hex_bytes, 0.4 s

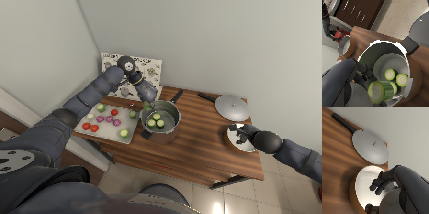R 386 596 257, 0 100 0, 51 0 86, 26, tips 15 27 125, 24 68 125, 7 67 126, -10 40 66, -21 39 59. L -69 513 413, -3 97 24, -80 -17 58, 26, tips 15 -18 124, 16 -74 125, 6 -45 62, -11 -42 56, -22 -42 51. Base. Camera 727, 0 80 61, 100 0 0

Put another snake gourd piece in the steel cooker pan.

800800800800800800BB68008008008008008008008008008008008008008008005385387E2867791A34E26800800800800800800800800800800800800800800800800800800
